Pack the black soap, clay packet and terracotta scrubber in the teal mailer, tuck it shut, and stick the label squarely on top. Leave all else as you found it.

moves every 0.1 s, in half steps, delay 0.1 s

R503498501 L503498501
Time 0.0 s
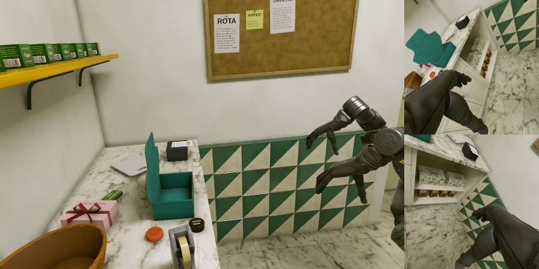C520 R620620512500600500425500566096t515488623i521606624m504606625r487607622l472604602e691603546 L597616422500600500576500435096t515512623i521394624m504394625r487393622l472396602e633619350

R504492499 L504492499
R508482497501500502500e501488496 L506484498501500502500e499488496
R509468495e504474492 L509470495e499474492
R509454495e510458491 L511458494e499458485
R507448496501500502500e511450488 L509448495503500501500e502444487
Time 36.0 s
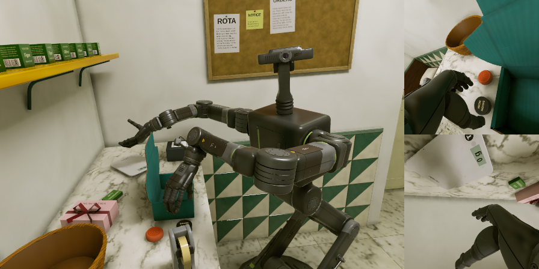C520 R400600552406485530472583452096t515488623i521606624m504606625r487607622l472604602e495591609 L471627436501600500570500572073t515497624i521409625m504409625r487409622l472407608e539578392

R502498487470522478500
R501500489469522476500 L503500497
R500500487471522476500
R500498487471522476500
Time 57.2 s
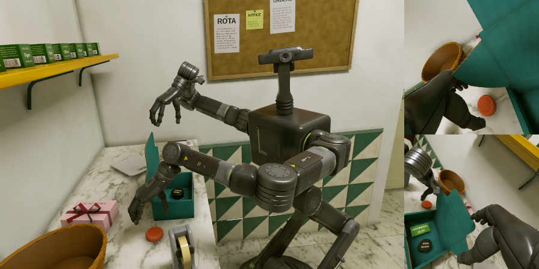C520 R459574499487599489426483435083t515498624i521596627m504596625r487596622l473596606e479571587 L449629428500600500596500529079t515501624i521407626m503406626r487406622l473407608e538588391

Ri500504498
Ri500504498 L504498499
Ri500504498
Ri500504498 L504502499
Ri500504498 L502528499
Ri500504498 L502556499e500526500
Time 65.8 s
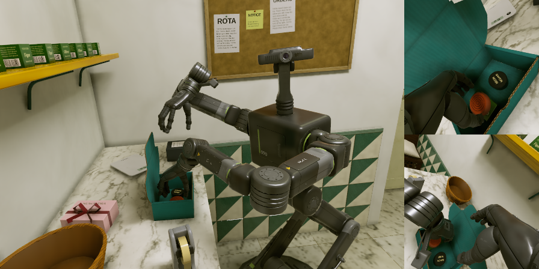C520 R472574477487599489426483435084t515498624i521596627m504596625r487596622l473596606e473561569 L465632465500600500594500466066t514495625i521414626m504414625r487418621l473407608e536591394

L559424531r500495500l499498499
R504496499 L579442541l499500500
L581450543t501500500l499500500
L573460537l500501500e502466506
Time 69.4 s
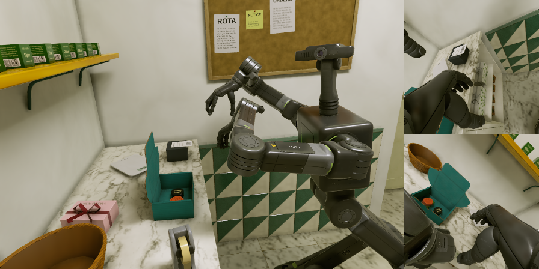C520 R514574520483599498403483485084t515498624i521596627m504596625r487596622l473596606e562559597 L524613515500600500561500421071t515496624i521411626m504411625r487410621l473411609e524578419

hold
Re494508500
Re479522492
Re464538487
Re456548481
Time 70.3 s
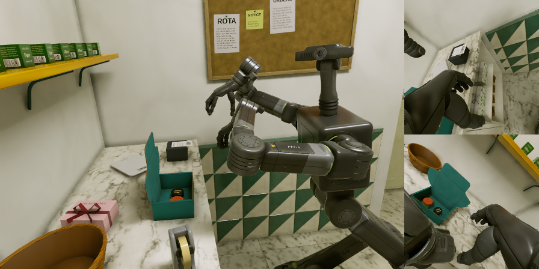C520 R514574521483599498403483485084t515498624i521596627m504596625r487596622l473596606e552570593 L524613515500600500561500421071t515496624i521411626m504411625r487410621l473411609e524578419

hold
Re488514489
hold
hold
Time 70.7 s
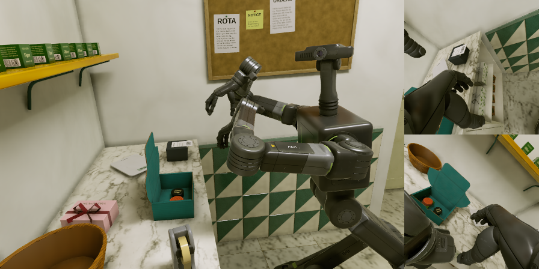C520 R514574521483599498403483485084t515498624i521596627m504596625r487596622l473596606e547576589 L524613515500600500561500421071t515496624i521411626m504411625r487410621l473411609e524578419

hold
hold
Lt506496501i500496499m500499500
Lt534477499i501485497m500490500r500495500l499497499
Lt553452485i503463486m500471499r499483499l497493498
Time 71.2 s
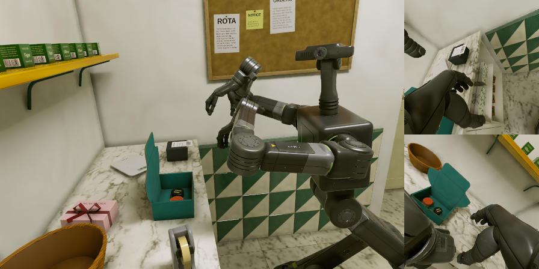C520 R514574520483599498403483485084t515498624i521596627m504596625r487596622l473596606e547577588 L524613515500600500561500421070t519495625i521409625m504410625r487410621l473411609e524577419

Lt549431466i505457479m500449487r497462490l493481490
Lt515424453i504464476m500449478r496458483l489472481
Lt491443461i503481485m501471483r497469483l490474480
Li501491491m501489491r498486490
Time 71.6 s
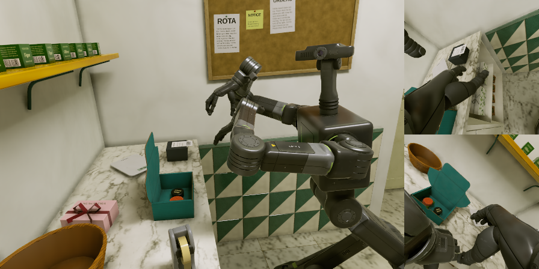C520 R514574520483599498403483485084t515498624i521596627m504596625r487596622l473596606e547577588 L524613515500600500561500421044t573418588i526362603m504355611r484369610l464388597e524577419

Lt488487490m500494494r499491491
Ri500502499 Lt494496498i500499498m500495495r499493493
Rt507503501i501505497m500501500 Lt496497499i500501500l500500499
Rt535524499i502520492m500512500r500505500l499502499 Li500501500
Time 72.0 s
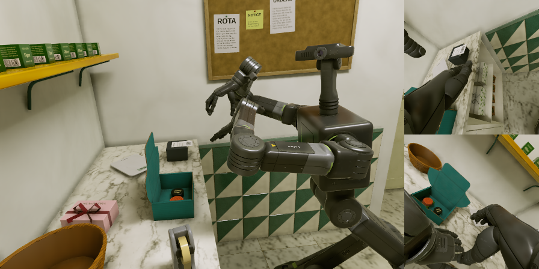C520 R514574520483599498403483485083t515498625i521595627m504596625r487596622l473596606e547577588 L524613515500600500561500421029t557397573i526359600m504347603r483356599l460378587e524577419

Rt555551485i504534483m500531495r499515497l497504498 Lt499500501i500497496
Rt550575466i505539476m500544487r497530491l492517489 Ll500501501
Rt515581453m501538483r496535484l489524483 Li501495494l500497496
Rt489560462m501523485r496531480l490523481
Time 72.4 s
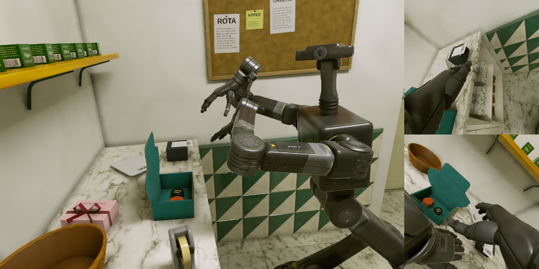C520 R514574520483599498403483485063t576556605i525633608m504634618r486619617l469604603e547577588 L524613515500600500561500421028t556396574i526360601m504347602r483355598l461381590e524577419

Rt481533478i501504495m500510491l494513487
Ri501504495m500508492r499509491l498505494
Rt493505498r500504496l499503497 L501498497l499498497
R492510496 L496492482501494504500
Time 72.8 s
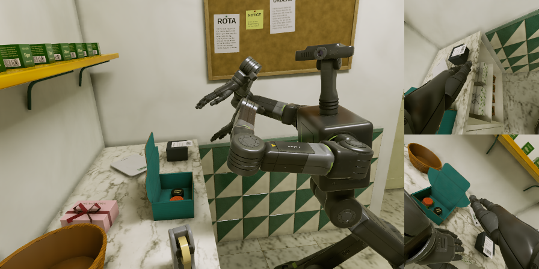C520 R514574520483599498403483485030t559602574i527642599m504651604r482643599l461619590e547577588 L524613515500600500561500421028t556396574i527360601m504347602r483355598l461379588e524577419

R480526496499498503500t497501501i500501499r500501499l499503496e511508515 L490486457504486507500
R462548494498496507500t498500500l499502497e523514532 L483476428506476511500i500497496
R451562493499494509500t499500500l499502497e528520539 L478470406509470514500
R445572493497494509500e518540528 L474464397509466516500
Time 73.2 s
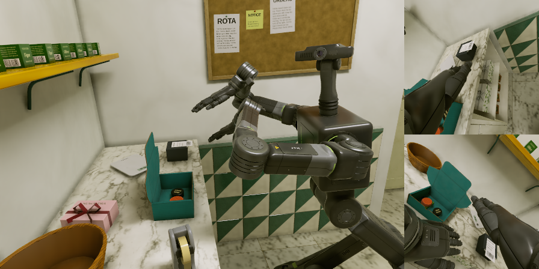C520 R509580520481598497403481483030t555604575i527644597m504653602r483645597l461620588e548578591 L521610507495600502569505427028t556396574i526360601m504347602r482355598l461380588e526577413

R441578494496494508500e508556518 L473466393509464516500
R439578488497494509500e501562510 L467466399509464516500
R440576484497492509500e496566499 L459466408508466516500
R445572474496492512500 L447464421508468516500
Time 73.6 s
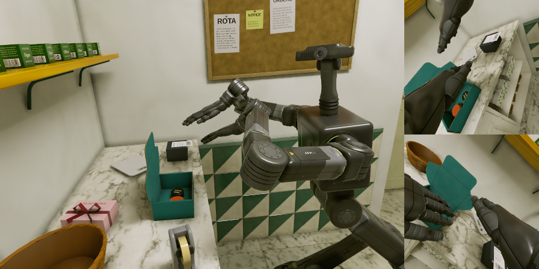C520 R497594518476597494405475480030t555604574i527644597m504653602r483645597l460621588e551587595 L515604488484598507582518446028t556396574i526359601m504347602r482355598l461380588e531575395

R448570462496490514500 L433462431507468515500i500501500
R453564448494488519500 L419464447506472513500i500497496
R458558438493484523500 L407464461506474511500
R464552430491482524500 L398466472506478511500e501498502
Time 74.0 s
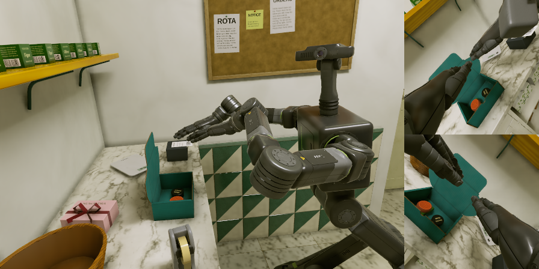C520 R487607511468594489410466474030t555604574i527644597m504653602r483645597l460621588e549598593 L501597476473596507589528464028t556396574i526361602m504347602r482355598l461380588e536575386

R468546422491482524500 L395466482506478511500e495496510
R473542418491484524500 L394464484506478511500e490494520
R475540418493484523500 L396466486506478511500i500501500e486496528
R473532431494486519500 L404474490504482511500i501497496e485500526
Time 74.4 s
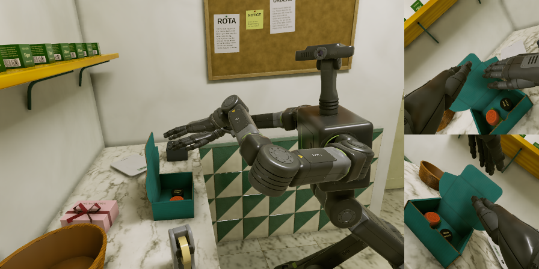C520 R480616496455587480420451466030t555604574i527644597m504653602r483645597l460621588e546608587 L480591472467594507592534478028t556396574i526359601m504347602r482355598l461379588e536574387

R468518447494490515500 L416486494503486509500e484504528
R463508464495496510500 L437506500502490506500e486512521
R459500471 L453522505e487516519
R456498476497500505500 L473524507i500501500
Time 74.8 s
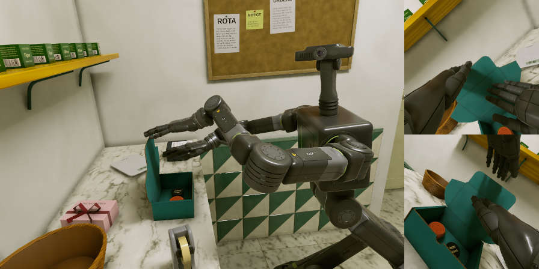C520 R473620486449582475426443464030t555604574i527644597m504653602r483645597l460621588e543615579 L465590471462592505592538487028t556396574i527359600m504347602r482355597l461379588e533575392

R459496478 L487514504501500502500i500497496
R470496485
R487496492499500503500
L504498501
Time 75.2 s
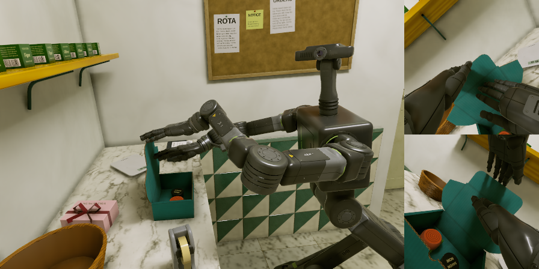C520 R465620482448581474427442464030t555604574i527644597m504653602r483645597l460621588e540615574 L462593471461592505591539487028t556396574i526359601m504347602r482355597l461379588e532577394

hold
Li500501500
Li500497497
Li500500499
R501498504 L503498501i501496495l500501501
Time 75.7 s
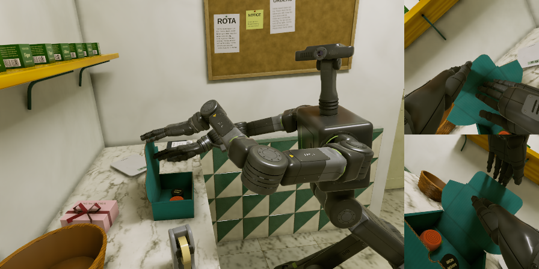C520 R465620482447581474427441464030t555604574i527644597m504653602r483645597l460621588e540615573 L462593471461592505591539487028t556396574i526360601m504347602r482355597l460379588e532577394

L503496503l500498497
R501498504
Li500497496
Rl500499500 Li500500499
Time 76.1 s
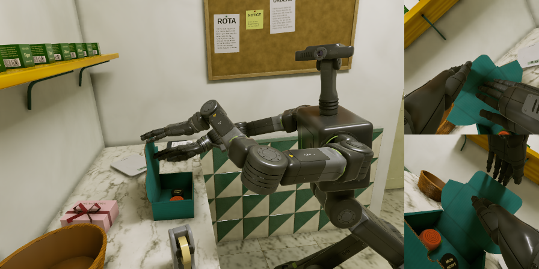C520 R465620482447581474427441464030t555604574i527644597m504653602r483645597l460621588e540615574 L462593472461592505591539487029t556396574i527359600m504347602r482355597l461380589e532576394

hold
L503500501i500500499
Rl499504495 L503512501i500496495
R501498502 L505524503i500495494
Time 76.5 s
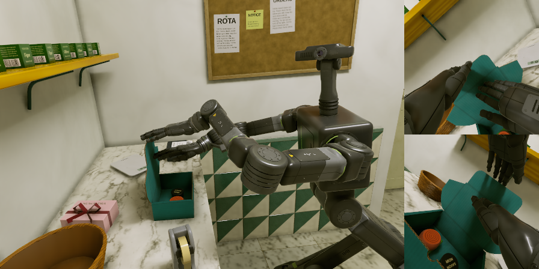C520 R465620482447581474427441464030t555604574i527644597m504653602r483645597l461618591e540615574 L462592472461592505591539488028t556396574i526361602m504347602r482355597l461379588e532576394

R501500502 L520530502i501496494
R501504502 L534528501i501498497
R503508501 L547530503i501501499
R501512502 L554534503i501504503
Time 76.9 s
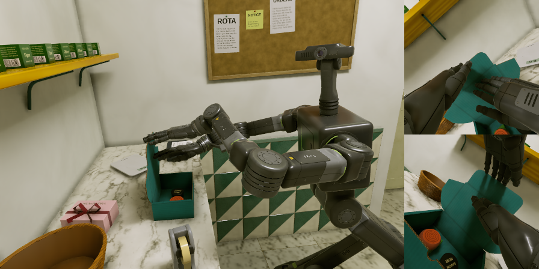C520 R465620482447581474428441464030t555604574i527644597m505654602r483645597l460621588e540615574 L465596472460591506591541488031t556396574i526354594m504346602r482354596l461379588e532579393

R498516501l500502497 L552540504i501504503e504508488
R496520501m499499501 L549548501i502505504m500502502r500502503
R498520501r499499501 L544552500498500486500r500503504
R503520503501500497500 L540552501496500480500i502504502m500502502
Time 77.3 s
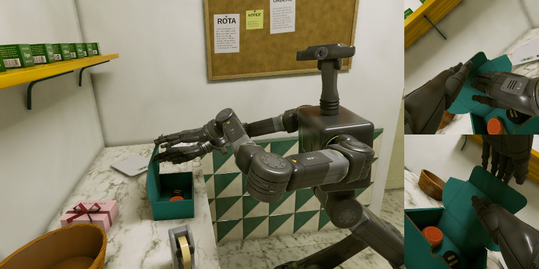C520 R465623482447581474428441464030t555604574i527644597m505654602r483645597l461621588e541617574 L474600472458591506590542488032t556396574i526353593m504346601r482353595l461379588e533580390

R515520514503500495500 L534536501496500474500i502504503
R531524530504500492500 L528522501494500468500
R548524550504500488500e527496550 L521510501494500464500
R559522565508502485500e533486563 L517508501493500460500i500501502r500502502l500501501
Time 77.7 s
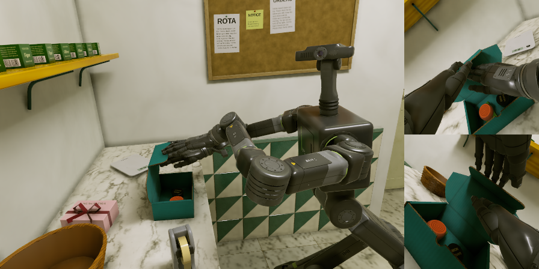C520 R467628485449582475426443463030t555604574i527644597m504653602r482644598l461621588e543619576 L481607472469595504594531487030t556396574i528357594m505346601r482355597l461379588e533581390

R562512581509504482500e538474572 L513508500496500461500i500500501m500502503l499498497
R558502593511504482500e544466576 L506508500496500463500i499499501r500502502
R544492601509500482500e552458580 L498510501496502468500i499500501
R530482604506494485500e560454581 L494510500495502472500i499500501m500505506r500500499
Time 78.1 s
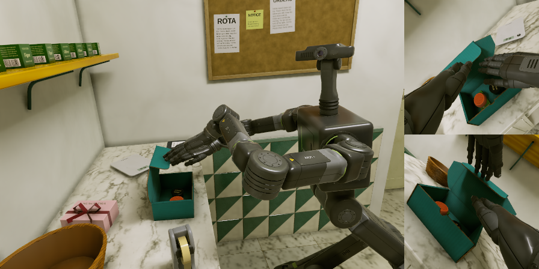C520 R479631499457588480420453462030t555604574i527644597m504653602r482644598l461621588e550615589 L484608472490600502599510487031t556396574i528357596m504343598r482356599l461380589e532579393

R519478591503490491500e559456569 L491510499497500478500m501507508r500499499
R508480575504490492500 L499510496499502484500m501508509r500498498
R483482556504488492500 L520516483500508494500
R453484549506486492500 L542522467502516506500m501506507
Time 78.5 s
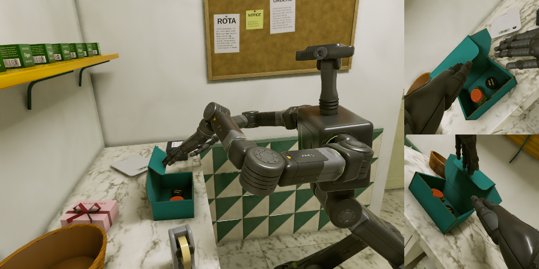C520 R483628516465592481419460457030t555604574i527644597m504653602r482644598l461621588e560608602 L483610472503600500599497487030t556396574i527357597m504346601r482355598l460379588e530579396

R428478549508482491500 L562530452504522518500
R415472555509480489500 L569536448506524525500m500501501e556536402
R409470562509478489500 L556546454509524528500m500497496e562542406
R412472560509478489500 L535558465512522530500m499496495e560554421
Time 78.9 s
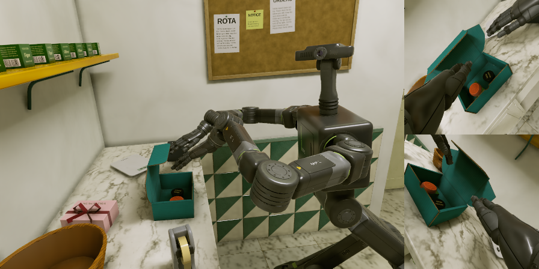C520 R472625527473595482422468447030t555604574i527644597m504653602r482644598l461621588e559602602 L492615465494600502596507475027t556396574i527357597m505351607r482355597l460379588e537584382

R426476552508480491500 L513570475513518532500e558562433
R445482539504484494500 L500576481515516533500
R470488523 L496578482515516533500m500499499
L497580484515516533500l500501501
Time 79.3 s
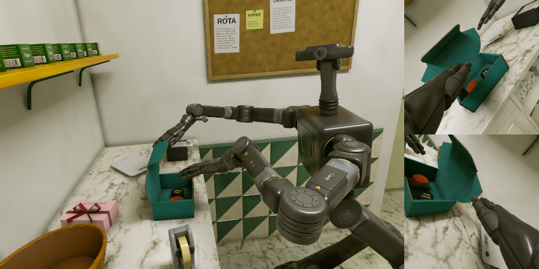C520 R457621537482597484428475436030t555604574i527644597m504653602r482644598l461621588e550598595 L495627460474596512589529464029t556396574i527357597m504347602r482355597l460379588e548595369

R501496502502500499500 L499576485512514530500l500498497
L498570488510512524500
L497562492
R502500499 L499554496
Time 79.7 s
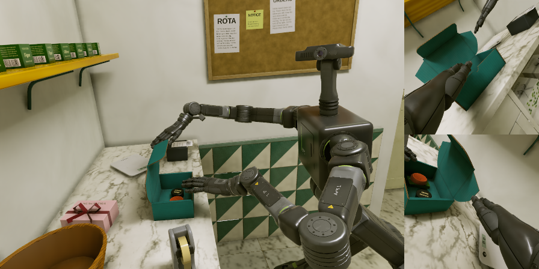C520 R456620538482597484428476434030t555604574i527644597m504653602r482644598l461621588e549598593 L494642458458588523578548459030t556396574i527357597m504347602r482355597l461380589e559607362

L500546500
L503536501e499514504
L502528499499500498500l500503503
L502522499l499503503
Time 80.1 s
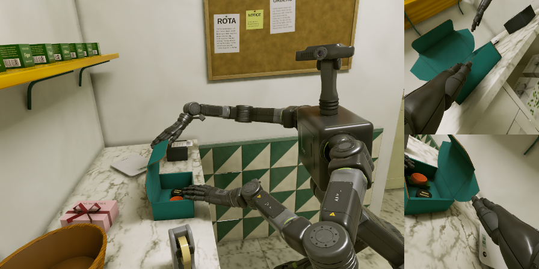C520 R456620538482597484428476434030t555604574i527644597m504653602r482644598l461621588e549598593 L493649458454586524575551458030t556396574i527356595m504347602r482355597l461375583e561612362

Rl500499500
Ll499504504
Li501503503l499504504
Rl499504495 Li501503504l499504504
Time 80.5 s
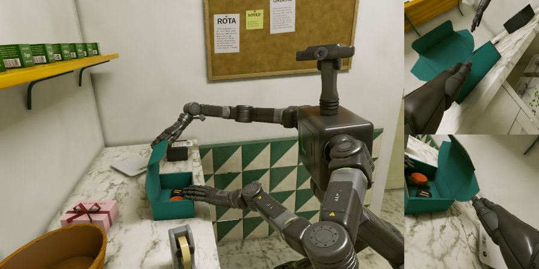C520 R456620538482597484428476435030t555604574i527644597m504653602r482644598l461619590e549598593 L493650458453585523574553458031t556396574i526355594m504347602r482355597l460375583e561612362

Ll500505504
R499496498 Ll500505504
Li501504505l500505503
Ll500504503
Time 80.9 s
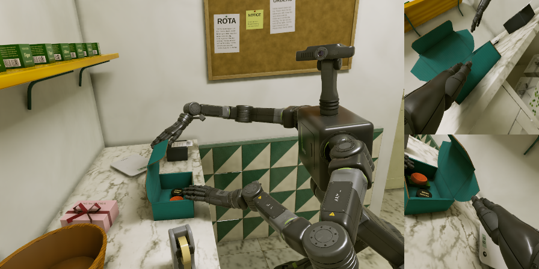C520 R456620538482597484428476435030t555604574i527644597m504653602r482644598l461621588e549598593 L493650458453585523574553458031t556396574i526355594m504347602r482355597l460375583e561612362

Li501505506l499503501
Li501507508l499503501
Li501508509m500500501l499501500
R491498486 Li501509510r500501501l499501501
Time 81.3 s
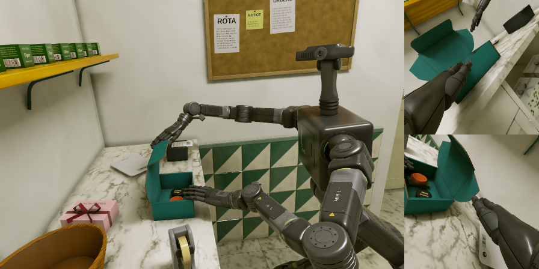C520 R456620538482597484428476435030t555604574i527644597m504653602r482644598l461621588e549598593 L493650458454585524574552458032t556396574i526353592m504346601r482355597l460377583e561612362

R477498463
R484500453 Li502509510l499501502
R513502456 Li502509510m501503504
R542504469 Li502510511m501504504l499501502
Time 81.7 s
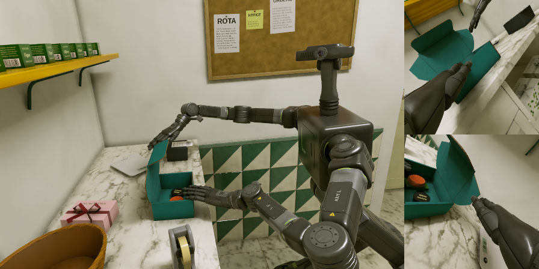C520 R453620533483597484428476434030t555604574i527644597m504653602r482644598l461621588e545597589 L493650458454585525574552459032t556396574i526354593m504344600r482355597l460377583e561612362

R560504476 Ll499502503
R565504472500502500500 Li501511512
R564502464500502500500i504500500e526494529 Lm500501501
R558498453500506500500 Li502512513l500502503
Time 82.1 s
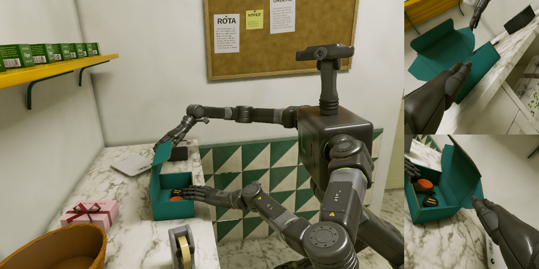C520 R462621528482597484427476436030t555604574i523643597m504653602r482644598l461621588e550598594 L493650458454585525574553459030t556396574i526354594m505348603r482355598l460377583e561612362

R550494448500510500500i505500499
R541492438500516500500 Li502512513m500500499l500502503
R529490436502518499500i504501498 Li502512512m500499499l500503504
R517490431502516499500i505502498l500499500
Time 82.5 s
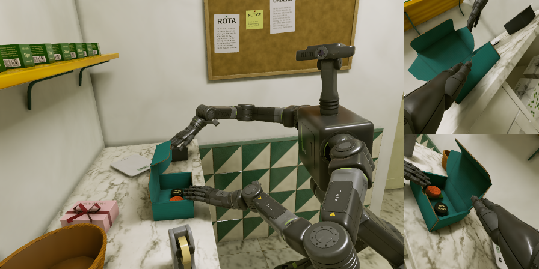C520 R471621519481597485423476441029t555604574i525642598m504653602r482644598l461621588e552597596 L493650458453585525574553459030t556396574i527355595m505348603r482355598l460376584e561612362

R510490429502514499500 Ll500503504
R496492430501514502500 Li501513512
R481496435501516502500l499504495 Li501513513l500504504
R464500442500518500500 Li501513513
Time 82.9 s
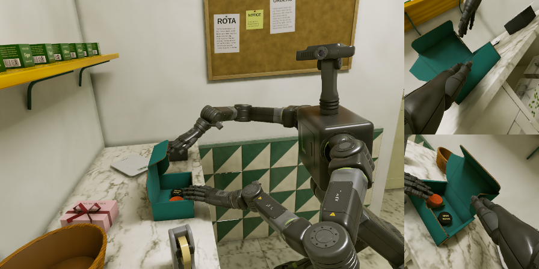C520 R473620507480597488417476450030t555604574i528643597m504653602r482644598l461618591e546595589 L493650458453585525574553459030t556396574i527356596m505346602r482355598l460376584e561612362

R457502447500518500500i500501500 Ll499504504
R455504452500518500500i497500501m503501499 Li501514513l499503504
R456504456502516499500m504501499e467490439
R468502466502512499500i498499501e476488453
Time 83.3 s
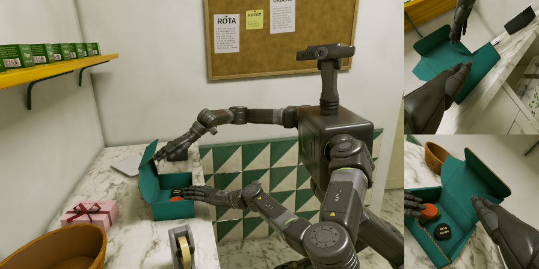C520 R466620497478597490411476461030t555604574i529645596m502653603r482644598l461621588e538595578 L493650458453585525574553459030t556396574i527356596m505346602r482355598l460377585e561612362

Rm503501499 Ll500503503
R494500496 Ll500502503
Ri500499500
R516504503499498503500i500499500 Ll500503503
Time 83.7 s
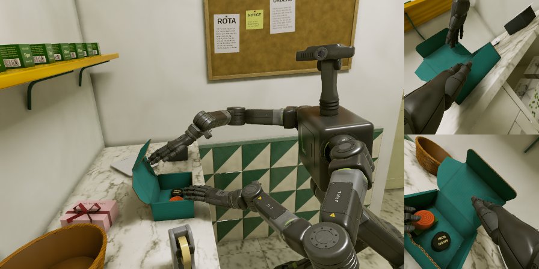C520 R462620493477597492409476466028t555604574i527641600m505653603r482644598l461621588e535594572 L493650458453585525574553459030t556396574i527357597m505346602r482355598l460377585e561612362

R541510503498496507500i500503496m501502498 Ll500505505
R570518507496492512500
R585522508494490515500
R591526508492490515500 L500504500l499503503
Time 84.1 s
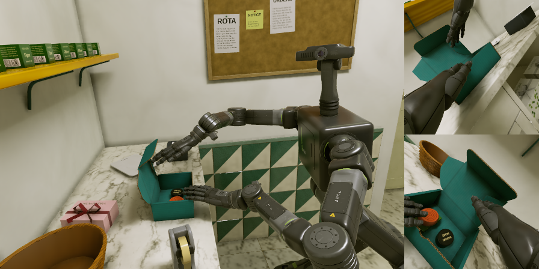C520 R468622493473596490411471464029t555604574i527640601m505655601r482644598l461621588e538596577 L493650458453585525574553459030t556396574i527357597m505346602r482355598l460378586e561612362

R592532505492492515500e538536553 L496480499497500491500
R585550502492494515500i500499500m500499500 L491458486496500487500l499502502
R574572495493498517500i500503496m499499501 L493442465493500485500i500511510l500499500
R562586490492500515500 L496438436490498482500i499507506l500497497
